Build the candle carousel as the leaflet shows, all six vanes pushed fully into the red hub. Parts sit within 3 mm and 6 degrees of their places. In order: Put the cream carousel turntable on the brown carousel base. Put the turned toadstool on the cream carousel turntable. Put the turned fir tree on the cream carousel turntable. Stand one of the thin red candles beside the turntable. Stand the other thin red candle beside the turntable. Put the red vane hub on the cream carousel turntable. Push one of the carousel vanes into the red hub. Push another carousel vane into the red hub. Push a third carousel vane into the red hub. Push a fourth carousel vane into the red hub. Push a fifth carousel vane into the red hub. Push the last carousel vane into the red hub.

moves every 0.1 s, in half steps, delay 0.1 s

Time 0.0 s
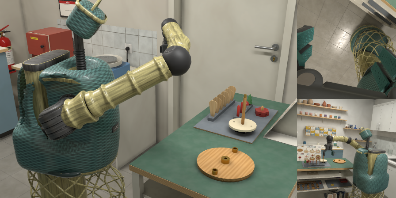C523 R523645685500600500460500408112e520598565

hold
R500496500
R500488500e500488500
R500478500e500476500
R500466500e500466500
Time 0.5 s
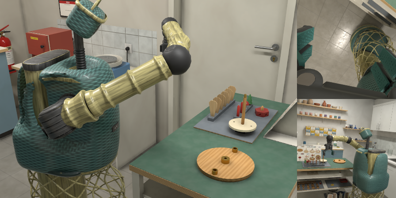C523 R523643685500600500460500408112e520597565

R500458500e500460500
R500448500e498454501
R498448501e498454501
R497456499e500458500
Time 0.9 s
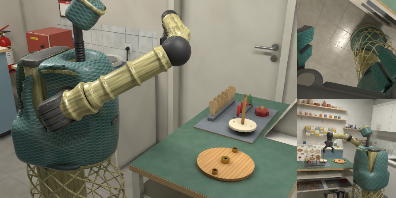C523 R523635685500600500460500408112e520588565

R500460500e500458500
R500458500e500458500
R500456500e500458500
R500456500e500458500
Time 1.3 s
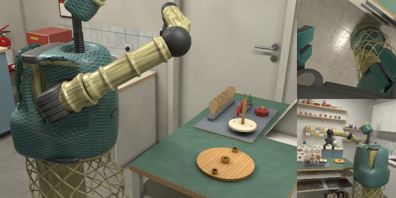C523 R523624685500600500460500408112e520579565

R500460500e500458500
R500460500e500458500
R500458500e500458500
R500458500e500458500
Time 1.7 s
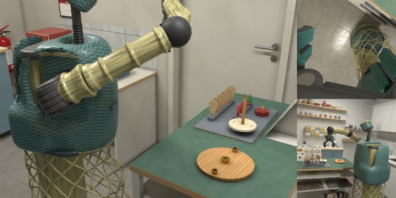C523 R523615685500600500460500408112e520570565

R497460499e500460500
R498462501e500460500
R500462500e500462500
R500462500e500462500
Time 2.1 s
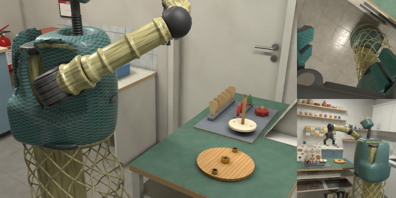C523 R522607685500600500460500408112e520561565

R500460500e500462500
R500462500e500462500
R500468500e502464499
R500480500e504472498
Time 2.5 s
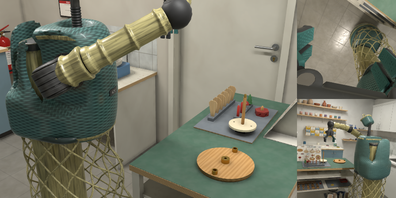C523 R523599685500600500460500408112e520553565

hold
hold
hold
hold
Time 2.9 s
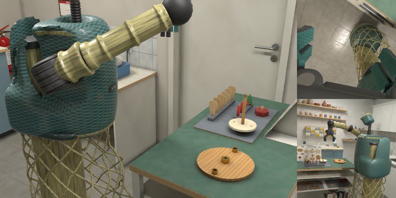C523 R523597685500600500460500408112e520550565

hold
B500500501
B497500507
B492500519
R495498503 B487500534
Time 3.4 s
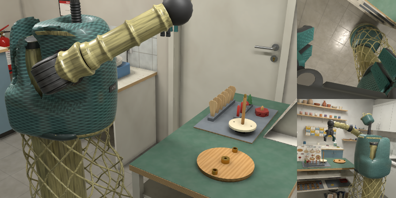C523 R522597685500600500461500408112e520550566

R494498505 B482499547
B478499558
R497500504 B474498565
B472498571
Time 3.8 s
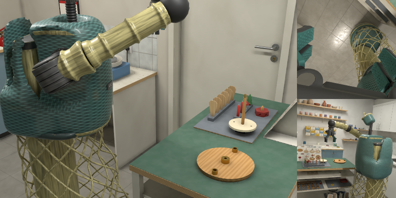C523 R507597700500600500471500404112e518550584

B471498573
B471498574
B472498571
B474498565
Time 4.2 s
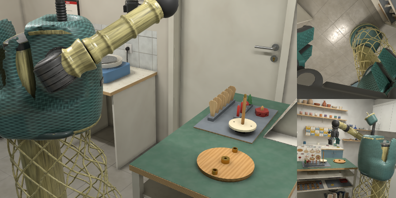C523 R470597725500600500495500400112e510550612

B477499556
B481499545
B486499534
R505500497 B492500521
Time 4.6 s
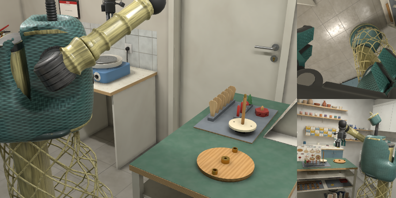C523 R441597737501600500512500401112e499549632

hold
hold
hold
hold
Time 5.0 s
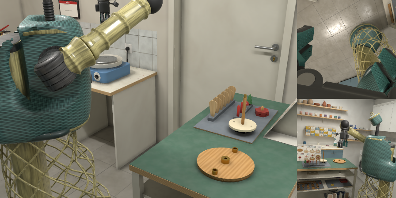C523 R435597739500600500516500401112e497550636

hold
hold
hold
B502500503
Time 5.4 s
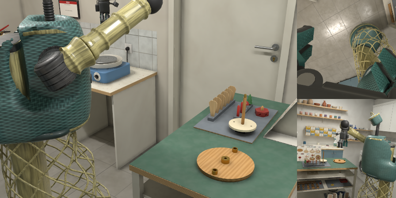C523 R435597739500600500516500401112e497550636

B509500516
B519501533
R504502504 B527501547
B529501550
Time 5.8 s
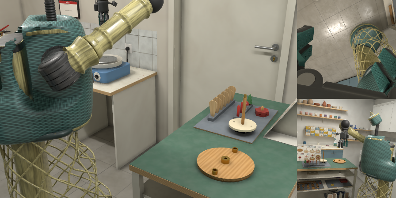C523 R432597741500600500520500402112e500550643

B525501543
B516501528
hold
R497498495
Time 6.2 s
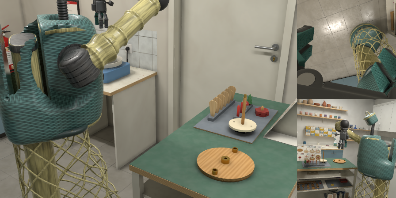C523 R428597750500600500532500405112e505550660

hold
hold
hold
hold
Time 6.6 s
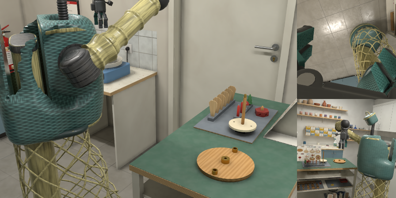C523 R427597750500600500532500405112e506550660

hold
hold
hold
hold
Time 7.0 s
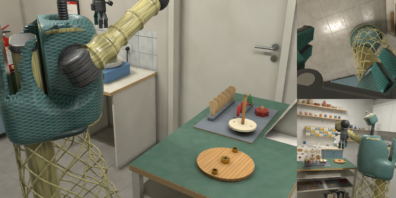C523 R427597750500600500532500405112e506550660

R515488481500510500500
R533478459500520500460
R559484430500532500460
R576502409500544500460
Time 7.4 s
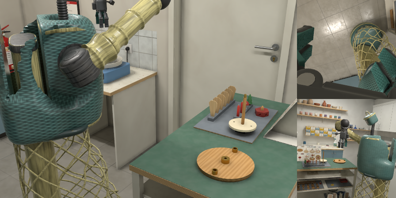C523 R430595746500600500525500403112e509548655

R583514401500550500460
R585518400498550501463
R585518400498550501500
R585520402498550501500
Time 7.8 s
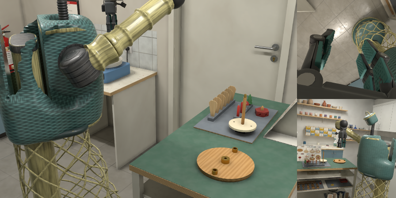C523 R447597726500600501491501400046e524544634

R588520403498548501500
R589520405498550501500
R593520407497550499500
R592520410497550499500
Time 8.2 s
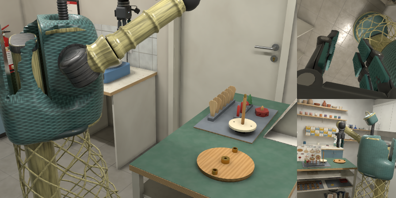C523 R466602706500600501456501410040e535543607

R595520413497550499500e526510373
R598520414500550500500e520516374
R601520416500550500500e513518378
R601518419497550499500e507518383
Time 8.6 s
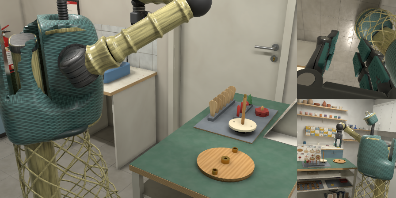C523 R487606687500600501426500433040e541546579

R601520421497550499500
R603520424499550498500
R603520424499548498500
R604520422497548499500
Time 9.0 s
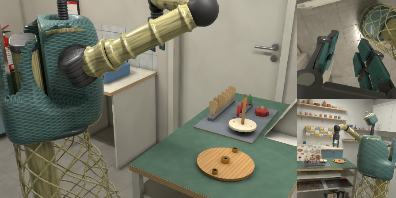C523 R509611670500600501407500464040e542550554

R605520424497550499500e488528408
R607520427499550498500e486532413
R609520431499550498500e484528423
R611518432499550498500e484526432
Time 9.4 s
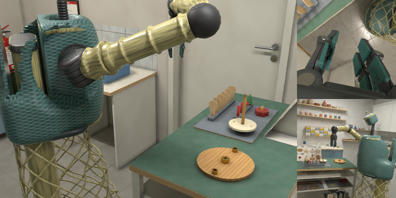C523 R531615653499600500400499500040e539556533

R611518436499550498500
R612520438499550498500
R616520441499550498500
R617520442499550498500
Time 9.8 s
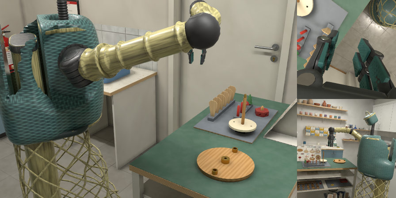C523 R552619641499600501405499533040e536562520

R618520446499550498500
R619518448499548498500e502520490
R619520448499548498500e504520496
R617524449499548498500e507518501
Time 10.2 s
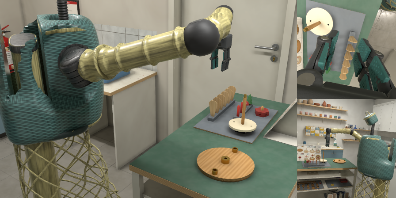C523 R577623628499600501424499565040e535566515

R608530453498546496500e510516506
R592536461498538496500
R560542477499526498500
R530538489499514498500
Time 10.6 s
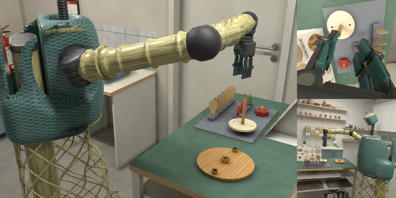C523 R603630616499600500453499588040e537570516

R513522498
hold
hold
hold
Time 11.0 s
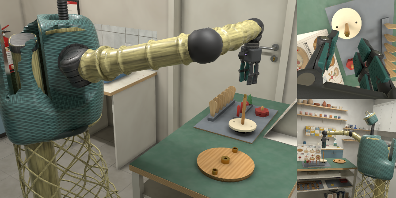C523 R607636614499600500458500591040e538572517

hold
hold
R496512500
R493526499
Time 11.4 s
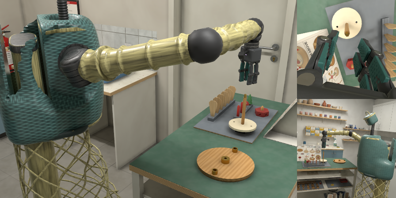C523 R607636615500600500458500591040e538572517

R492544497499500498500
R491556495
R492564497
R496566500
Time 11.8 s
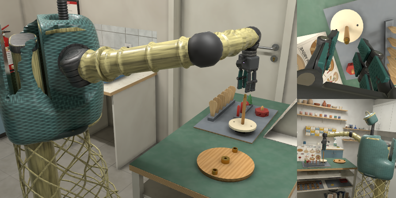C523 R606645614501600500458501591040e538574515

R498564501
R498554501e505530497
R498540501e503522496
R500528500501500497460
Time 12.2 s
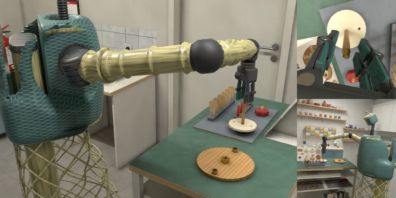C523 R605659614500600500458501591040e539580515

R500516500
R499506503500500500500
hold
hold
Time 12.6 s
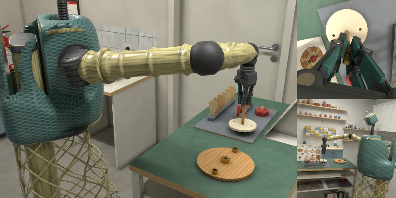C523 R605663614501600500458501591010e540582515

hold
hold
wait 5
R498470501
R497444499
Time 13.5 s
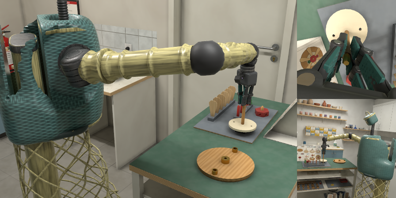C523 R605663614501600500458501591010e540582515

R489434487500498500500
R480444470500496500500
R470456444500492500500
R458470420498490501500
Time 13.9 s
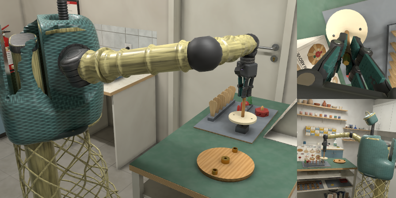C523 R603651610501600500457501590010e536577511

R449484402499488503500e441518409
R446490395501486502500
R442496392501484502500
R441496391499486503500
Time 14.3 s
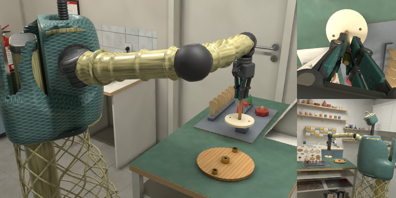C523 R594646591501600500449500586010e524580492

R442494392498486501500
R442494392498486501500
R442498392499486503500
R445502393499486503500
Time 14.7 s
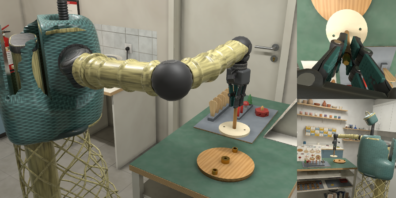C523 R583645571501600501441500581010e506587473

R450512404498486501500
R457522421498488501500
R471530450
R486532476499496503500
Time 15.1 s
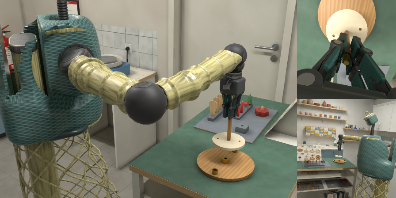C523 R571648547501600501432500574010e488597460

R496522493
hold
hold
hold
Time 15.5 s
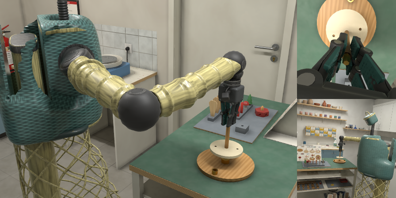C523 R570653544500600500431500572010e485600458

hold
R498504501500502500500
R496508502499504498500
R496510502499504498500
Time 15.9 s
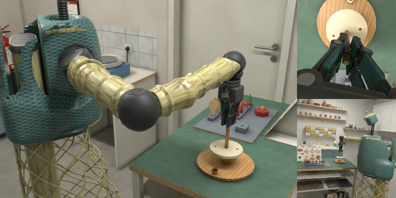C523 R569653543500600500432500573010e485600458

R499508503
R499510503
R499510503
R498510501
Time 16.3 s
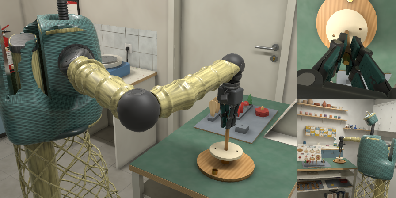C523 R569656544500600500433500574010e485600458

R498508501
R498508501
R500508500
R501510502
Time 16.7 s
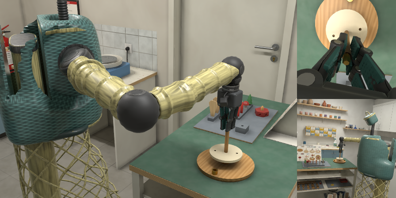C523 R569658544501600500433500574010e485601458

R499510503
R498510501
R498510501
R498510501
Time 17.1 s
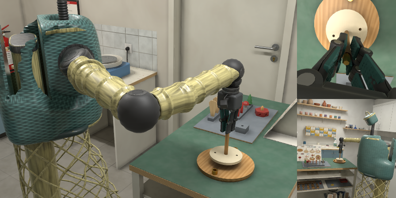C523 R569660544500600500433500574010e485601458

R499508503
R499504503
hold
R498498501
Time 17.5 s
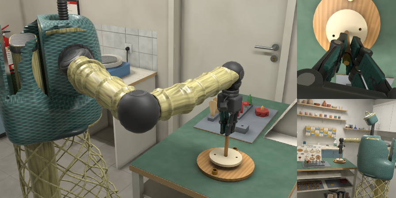C523 R569663544500600500433500574010e485601458

hold
R498498501500500500526
hold
hold
hold
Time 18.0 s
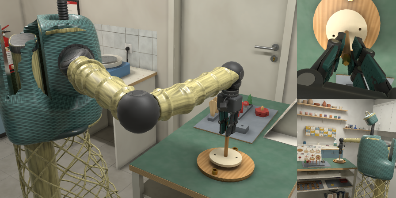C523 R569662544501600500433500574026e485601458

R502490504500502500500
R506464513501504502500
R513444531501508502516
R531450563503518505500
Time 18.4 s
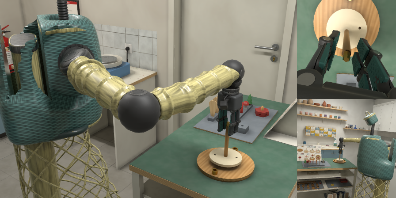C523 R570659544500600500434500575036e486600458

R545474591504528509500e585456554
R555500611505534511500
R558516617505536511500
R559520616504536509500
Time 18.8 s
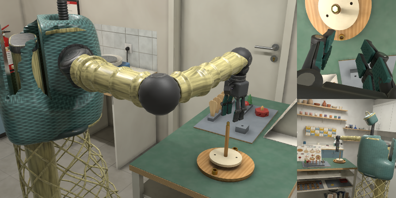C523 R578653562495600503449494586052e502591469

R559522614504536509500
R559524616504536512500
R560524617504536512500
R559522616503536510500e576496601
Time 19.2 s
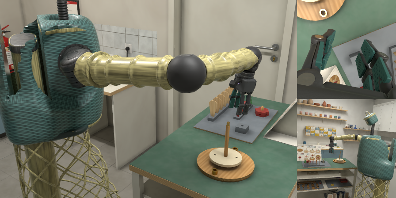C523 R589657583489599508471489595052e523584490

R559522616504536512500e575508606
R559524616502536513500
R559524616500536513500
R559524616499536512500
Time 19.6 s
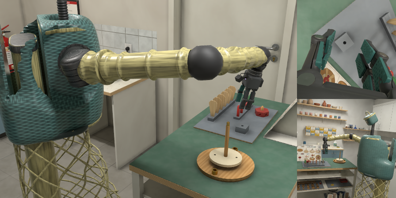C523 R604663611480597513502487599052e539584513

R559522616499536512500
R559524614500536513500
R561524615500536513500
R561526615498534514500
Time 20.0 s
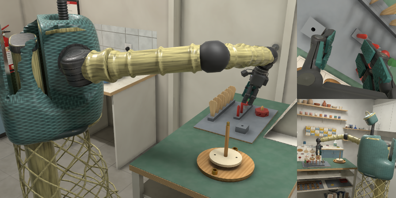C523 R615667633474595517525489596052e551588541

R555528611495532513500
R547536604495530513500
R535540588498526510500
R516542559498516505500
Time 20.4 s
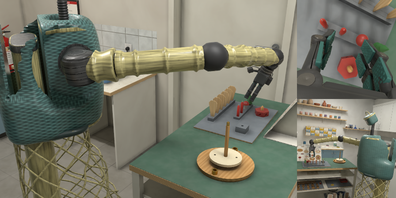C523 R628674659467592522551497586052e556597572

R504534531498508501500
R499518512
hold
R499500498
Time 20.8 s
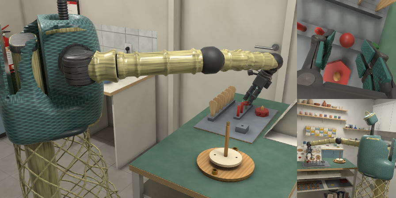C523 R630681668466591524558500582052e556604583

hold
hold
hold
R502500499
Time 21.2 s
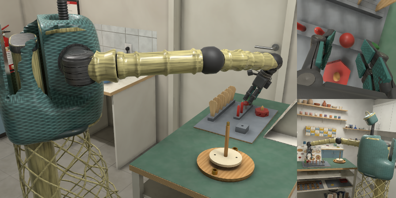C523 R630681668466591524558500582052e556604583

hold
R499500498
hold
hold
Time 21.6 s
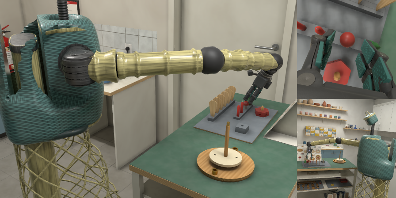C523 R630681668466591524558500582052e556604583

R493514508501500502500
R487530515500500504500
R485540514
R486536512
